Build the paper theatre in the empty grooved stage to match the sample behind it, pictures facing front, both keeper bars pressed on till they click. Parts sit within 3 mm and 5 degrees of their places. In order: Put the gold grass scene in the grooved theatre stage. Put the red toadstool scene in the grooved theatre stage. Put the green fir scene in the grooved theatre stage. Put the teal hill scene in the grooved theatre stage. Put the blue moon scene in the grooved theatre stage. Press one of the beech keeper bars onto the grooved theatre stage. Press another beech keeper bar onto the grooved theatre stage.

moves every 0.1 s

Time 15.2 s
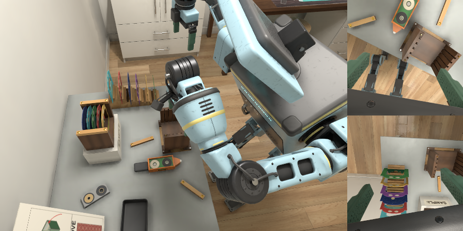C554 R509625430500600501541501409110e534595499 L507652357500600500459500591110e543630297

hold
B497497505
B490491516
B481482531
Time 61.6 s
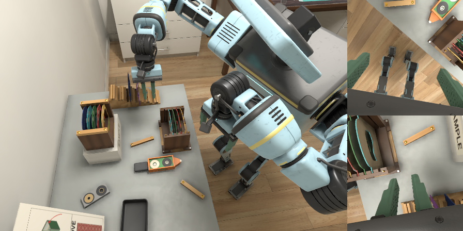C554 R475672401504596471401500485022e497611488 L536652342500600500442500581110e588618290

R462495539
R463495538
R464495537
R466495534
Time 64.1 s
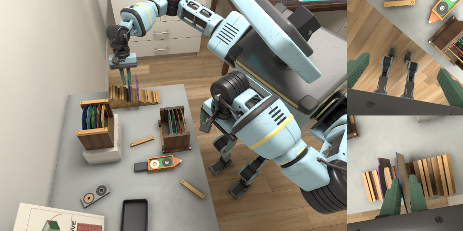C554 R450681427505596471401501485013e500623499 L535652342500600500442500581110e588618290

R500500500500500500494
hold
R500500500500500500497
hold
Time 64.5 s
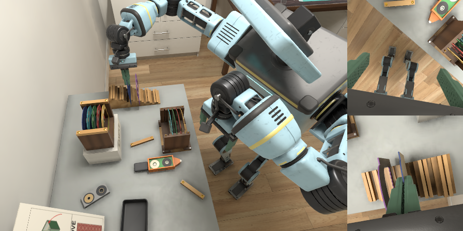C554 R450681427505596471401501485001e500623499 L535652342500600500442500581110e588618290

hold
R500499500
R500497500500500500497
R500493499
R500486499
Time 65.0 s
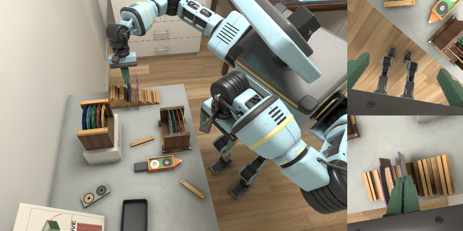C554 R450679427506596472401501485001e500622499 L535652342500600500442500581110e588618290

R500479500e501499501
R500470501e501494499
R500464501e502490498
R500459499
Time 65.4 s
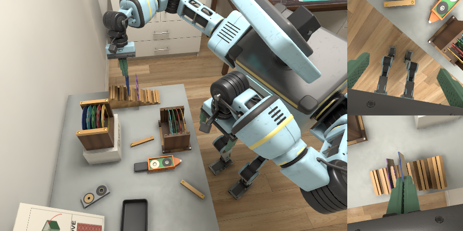C554 R450665427505596471401501485001e500620499 L535652342500600500442500581110e588618290

R500461500
R500471500
R500482500
R500492500
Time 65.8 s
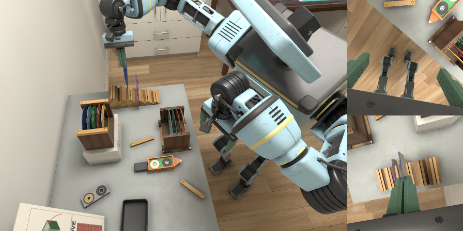C554 R450654427505596471401501486001e501615497 L535652342500600500442500581110e588618290

hold
hold
R506497492
R514494483
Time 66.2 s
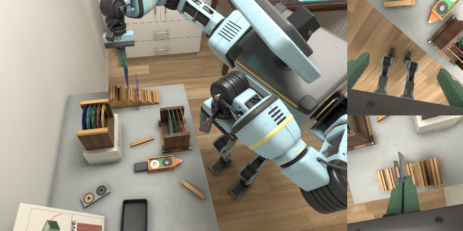C554 R451653425505596471401501486001e501614496 L535652342500600500442500581110e588618290

R524492472501500501500
R530493465
R534496461501500500500
R534499460501500500500e496487483
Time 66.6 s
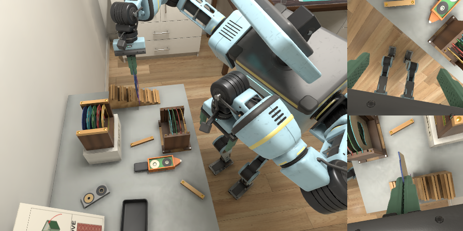C554 R464651410504596473401500486001e501608492 L536652342500600500442500581110e588618290

R534501460501500500500
R535502460501499500500
R535502459501499500500
R535502459501500500500
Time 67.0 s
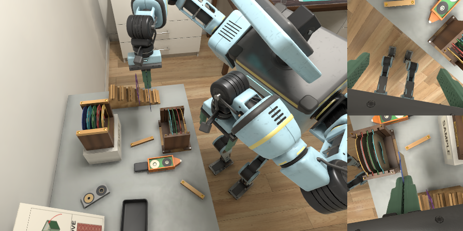C554 R479652392504597475401500485001e499601482 L536652342500600500442500581110e588618290

R534503460e499483468
R533503461501500500500e499485466
R528505467e500488469
R523507473e501491475
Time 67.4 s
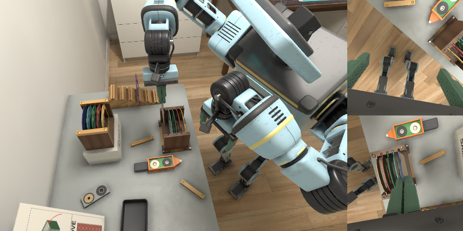C554 R492654376503597476401500485001e499594467 L536652342500600500442500581110e588618290

R513510484500500500500e499497485
R505511494
R501510499
R500507500
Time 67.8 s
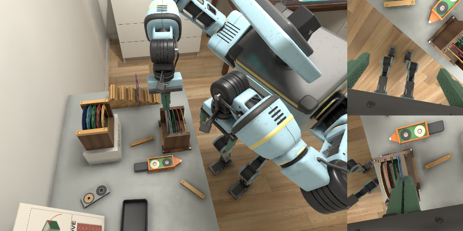C554 R494658373503597476401500485001e499594463 L535652342500600500442500581110e588618290

R500503500
hold
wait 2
R500502500
R500503500
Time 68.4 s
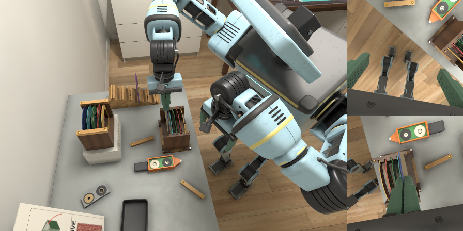C554 R494658373503597476401500485001e498594463 L535652342500600500442500581110e588618290

R500506500
R499507500
R499508499
R500507499
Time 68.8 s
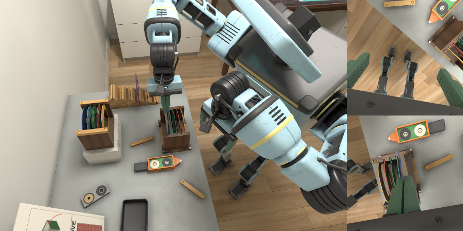C554 R494661373503597476401500485001e498595462 L535652342500600500442500581110e588618290

R501507499
R501507499
R500509500499501500500
R499511502497501500500
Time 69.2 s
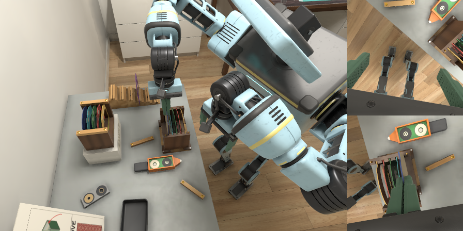C554 R494665373503597476401500485001e497595462 L535652342500600500442500581110e588618290

R499517503496500499500
R499523504496500499500
R499529503497500500500
R500531501
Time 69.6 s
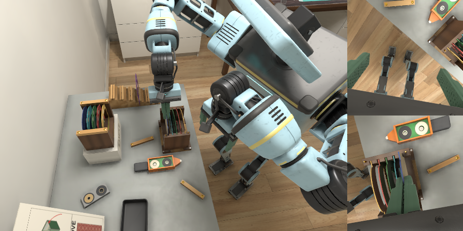C554 R494674374504596471401500486001e495600465 L535652342500600500442500581110e588618290

R500528500e493512495
R500523500e494510495
R499515500
R499508500
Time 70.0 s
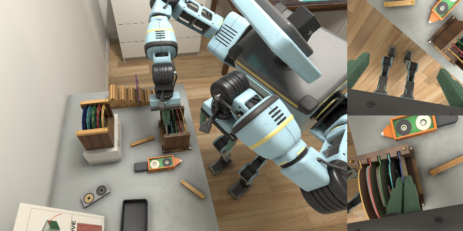C554 R494684374504596471401500485001e493603463 L535652342500600500442500581110e588618290

hold
hold
hold
R500501500500500500510 L498508497501499499500e502498499
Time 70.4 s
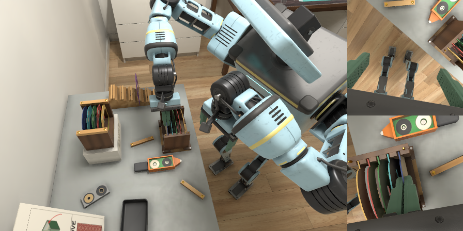C554 R494685374504595471401500485001e493604462 L536652342500600500442500581110e588618290

R500501500500500500508 L495517492503497497500e504499497
L492527487505495495500e503510494
R500499500 L489536483506494494500e501522492
R500495500 L488541481507493493500
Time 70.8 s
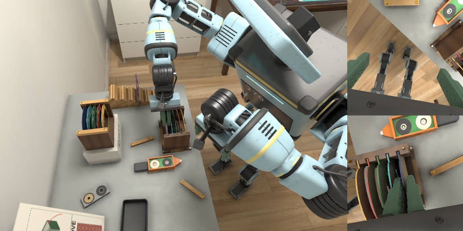C554 R494685375504595471401500485008e493604463 L532663337506600507437499577110e589622288

R499490500 L488541481507492493500
R497485502 L489541482507492493500
R492481505 L489541482507493493500
R483482512 L488541482507493493500
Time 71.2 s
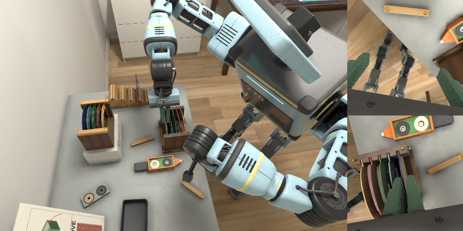C554 R493679375504595470401500485008e494602465 L527680329516597519428498569110e587635286

R473485519 L488541482506493493500e494523504
R467488524 L489539483506493494500e493521505
R464489526 L490534485505494495500e494519506
R465490525 L493525489504496496500
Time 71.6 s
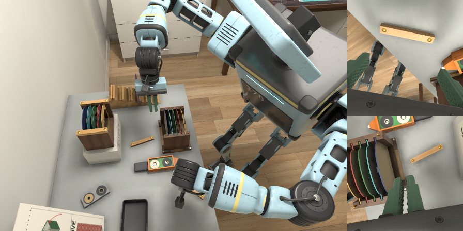C554 R479674385504595471401500485008e494606475 L522697322523593530421500562110e585645288

R468490522 L495514493502497497500
R476493517 L498507497
R485496510 L500502499500500500500
R493498504
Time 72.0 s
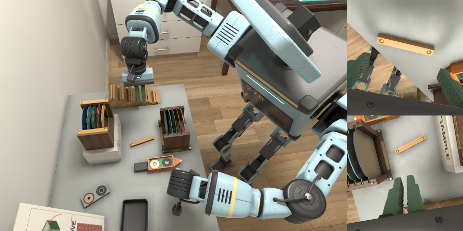C554 R469670392505595471401500485008e495608480 L521701320525591532420501560110e583647290

hold
R500500500 L500500500
hold
L500501500
L500504499
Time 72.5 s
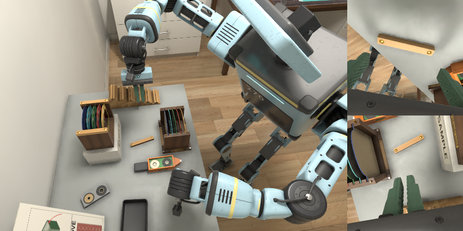C554 R468670393504596471401500485008e495608480 L521701320524591532420500560110e583647290

L501508499
L501513499
L501517499
L501519499
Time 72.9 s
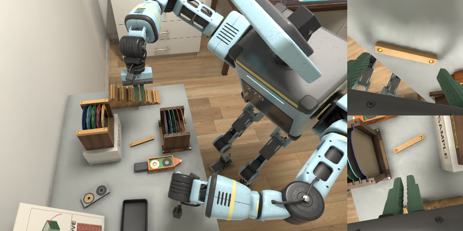C554 R468670393504596471401500485008e495608480 L521706320525591532420500560110e584650290

L501517499
L500513500
L500508500
L500504500
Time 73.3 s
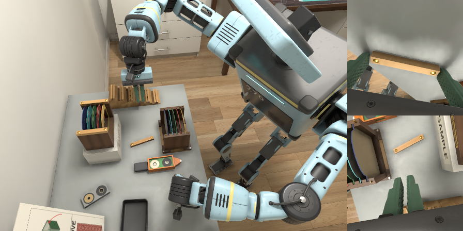C554 R468670393504596471401500485008e495608480 L522712319525591532420500560110e584653290

L500501500
hold
hold
L500500500500500500480
hold
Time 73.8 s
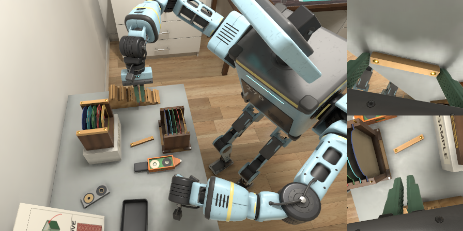C554 R468670393504596471401500485008e495608480 L522712319524591532420500560104e584653290

hold
hold
L500498500
L500495500
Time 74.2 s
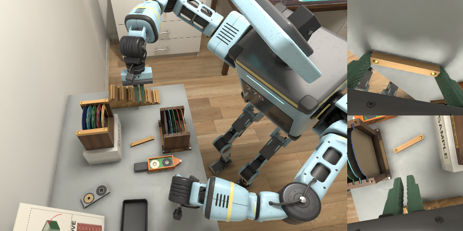C554 R468670393504596471401500485008e495608480 L522712319525591532420500560103e584653290

L500490500
L500483500
L500475500e501485497
L500468500e501481497
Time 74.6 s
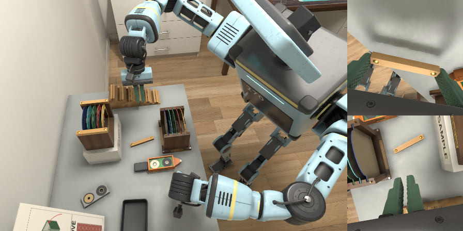C554 R468670393504596471401500485008e495608480 L522705319524591532420500560103e584650289

L500469500e501483498
L500477500
L500488500
L499495500
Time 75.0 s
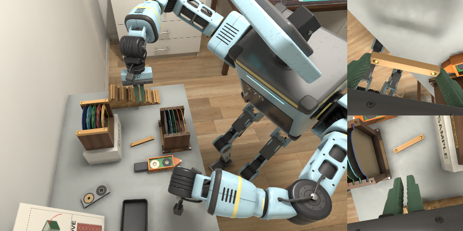C554 R468670393504596471401500485008e495608480 L522695319524591532420500560103e584644289

hold
hold
hold
L497496508500496500500
L494492518501492500500
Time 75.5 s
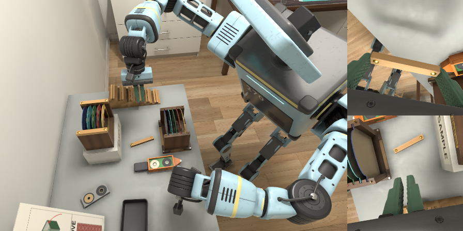C554 R468670393504596471401500485008e495608480 L521694321524591533419500558103e584644289

L490486528501487500500
L487483535500483500500
L485479538500481500500e494489507
L485477539501480500500e492487508
